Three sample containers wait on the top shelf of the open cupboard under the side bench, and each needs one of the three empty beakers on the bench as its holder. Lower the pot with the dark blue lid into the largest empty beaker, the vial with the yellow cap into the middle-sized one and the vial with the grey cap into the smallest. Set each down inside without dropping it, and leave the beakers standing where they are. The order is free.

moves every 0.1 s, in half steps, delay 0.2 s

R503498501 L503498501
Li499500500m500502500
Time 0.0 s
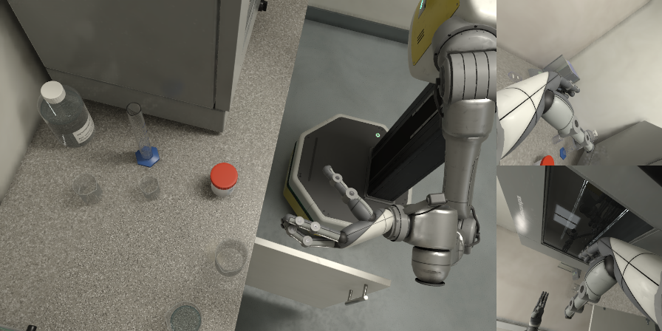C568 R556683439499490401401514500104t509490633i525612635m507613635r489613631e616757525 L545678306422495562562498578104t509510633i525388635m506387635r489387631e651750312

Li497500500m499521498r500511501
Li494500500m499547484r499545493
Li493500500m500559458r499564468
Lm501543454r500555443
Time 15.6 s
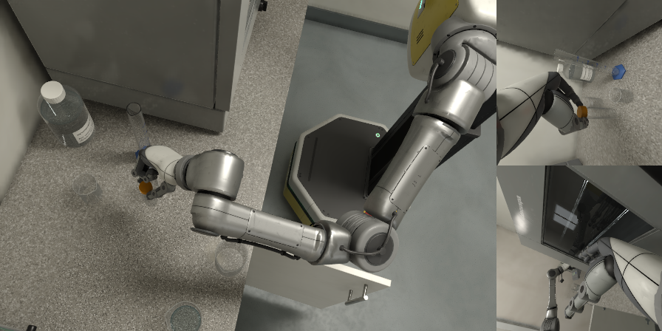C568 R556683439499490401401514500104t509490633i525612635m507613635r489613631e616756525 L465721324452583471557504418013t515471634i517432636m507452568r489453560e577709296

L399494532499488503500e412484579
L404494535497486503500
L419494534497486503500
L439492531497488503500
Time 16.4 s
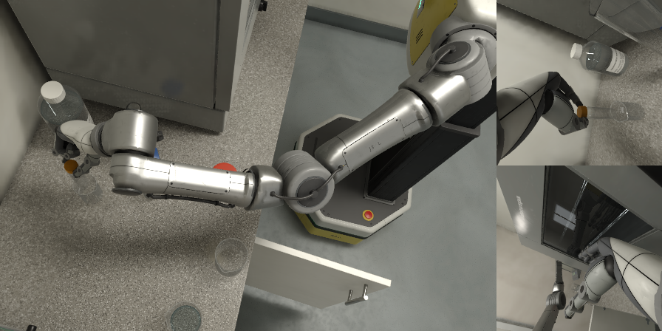C568 R556683439499490401401514500104t509490633i525612635m507613635r489613631e616756525 L429718334458582462570504429013t515471634i517432636m507452568r489453560e547700321

hold
hold
L504498505
L505496507
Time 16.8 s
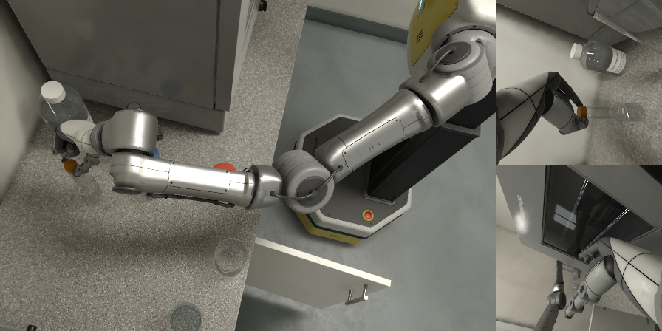C568 R556683439499490401401514500104t509490633i525612635m507613635r489613631e616756525 L429719334457582462571504429013t515471634i517432636m507452568r489453560e547700322

hold
hold
hold
hold
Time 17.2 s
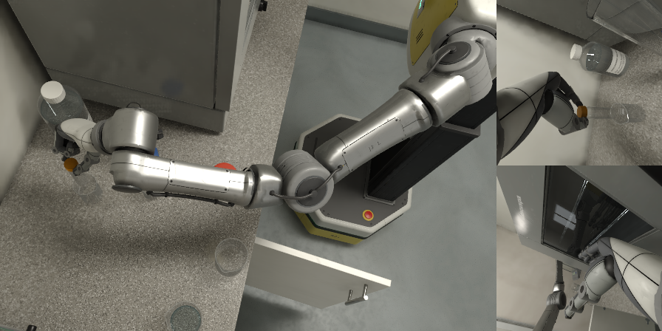C568 R556683439499490401401514500104t509490633i525612635m507613635r489613631e616756525 L429719335457582462571504429013t515471634i517432636m507452568r489453560e547700322

L504510499
L505526496
L504540499
L503550501
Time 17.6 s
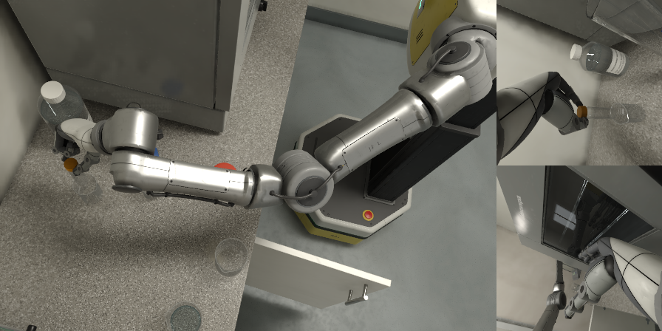C568 R556683439499490401401514500104t509490633i525612635m507613635r489613631e616756525 L429720334457582462571504429013t515471634i517432636m507452568r489453560e548701322

L503560501
L503562501
L504556501
L505546502
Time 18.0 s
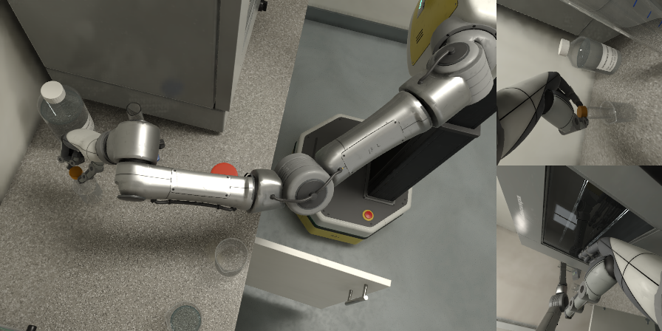C568 R556683439499490401401514500104t509490633i525612635m507613635r489613631e616756525 L429731334457582462571504429013t515471634i517432636m507452568r489453560e549706322

L505532502
L503518503t503489498
L503506501t503489498
L503504501t503489498
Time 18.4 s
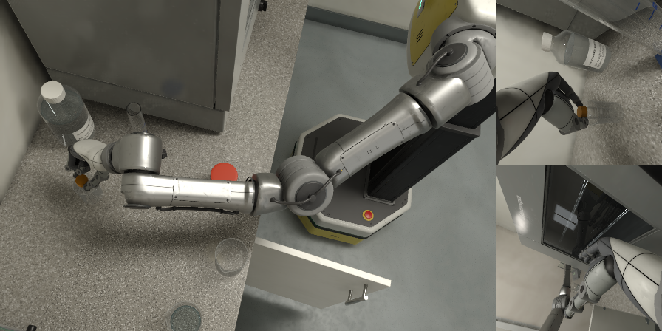C568 R556683439499490401401514500104t509490633i525612635m507613635r489613631e616756525 L429742334457582462571504429013t515471634i517432636m507452568r489453560e551711323

Lt504488497
Lt504488497
Lt504488497
Lt503489497
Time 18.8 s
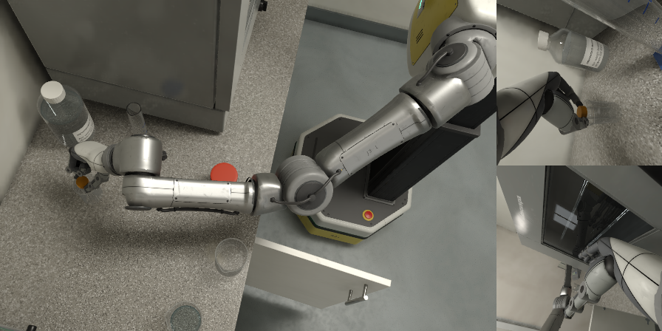C568 R556683439499490401401514500104t509490633i525612635m507613635r489613631e616756525 L429743334457582462570504429013t515471634i517432636m507452568r489453560e551711324

Lt503489497
Lt503489497
Lt504489498
L504496501t504489498
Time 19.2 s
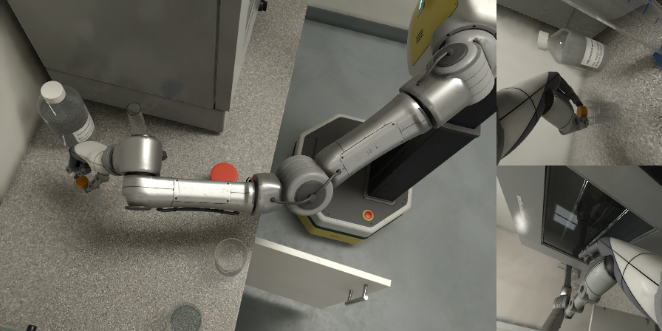C568 R556683439499490401401514500104t509490633i525612635m507613635r489613631e616756525 L429743334457582462570504429013t515471634i517432636m507452568r489453560e551711324

Lt504488498
Lt504488497
Lt504488497
Lt504489497
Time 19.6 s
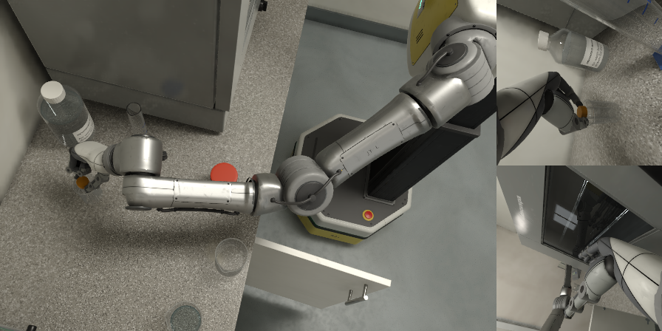C568 R556683439499490401401514500104t509490633i525612635m507613635r489613631e616756525 L429743334457582462570504429013t515471634i517432636m507452568r489453560e551711323

Lt502494499i501506499
Lt500500501i500501500
Lt500501500i500499500
hold
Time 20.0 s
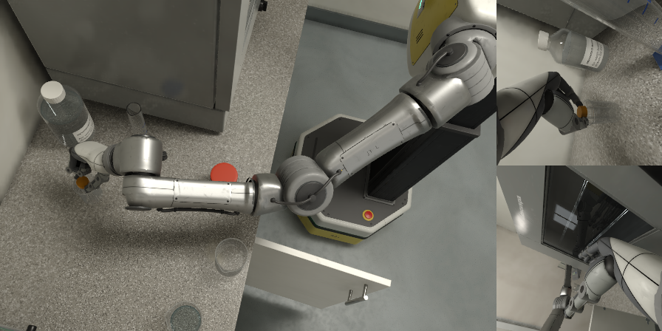C568 R556683439499490401401514500104t509490633i525612635m507613635r489613631e616756525 L429743334457582462570504429013t515471634i517432636m507452568r489453560e551711323

Lt500500499i500499499
Lt500501500i500499500
Lt499505500i500495500m500500501r500500501
Lt499504500i499494500m500501506r500502505
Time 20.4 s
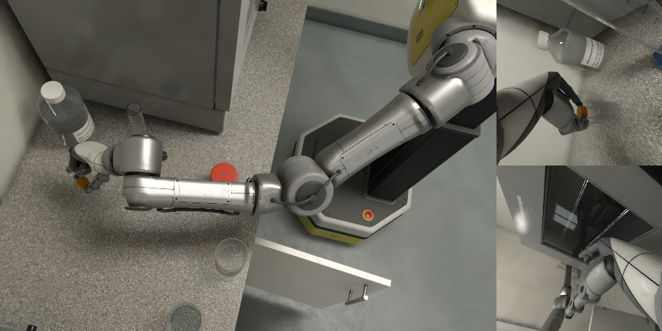C568 R556683439499490401401514500104t509490633i525612635m507613635r489613631e616756525 L429743334457582462571504429016t515473634i517430636m507452568r489453560e551711323

Lt500502500r500503507
Lt500499500m500500506r500503507
L506484504t500501500i500497500m500500507r500501506
L513460506t499504500i500495500r500500504
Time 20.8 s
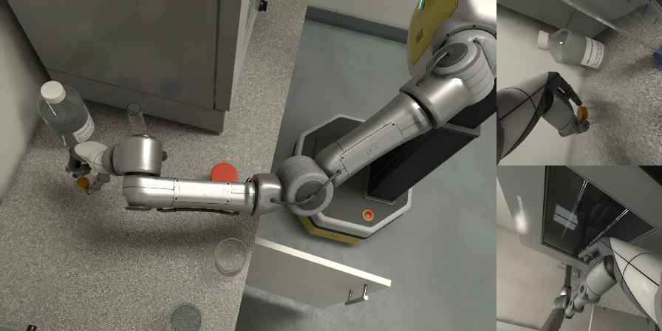C568 R556683439499490401401514500104t509490633i525612635m507613635r489613631e616756525 L429743334457582462570504429022t514477634i516425636m507453572r489456564e551711323

L529448502502502499500t499506500i500493500m500501504
L551458499503506497500i500495500m500500502
L573472490503510497500r500500501e541514455
L593480481504514494500e559520445
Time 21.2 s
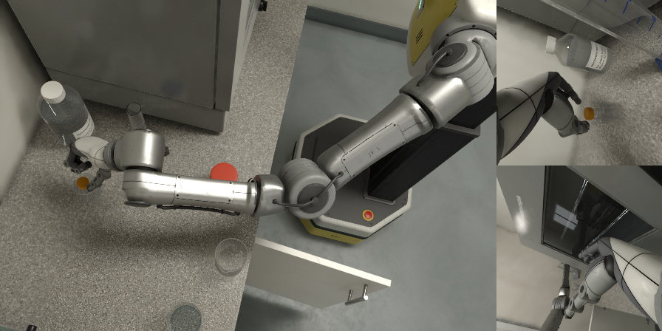C568 R556683439499490401401514500104t509490633i525612635m507613635r489613631e616756525 L431737334457582463570505429027t514479634i516419636m507453579r489457570e552710320

L605486473506516494500
L611490471506516494500
L613492472504516492500
L613494472504516492500
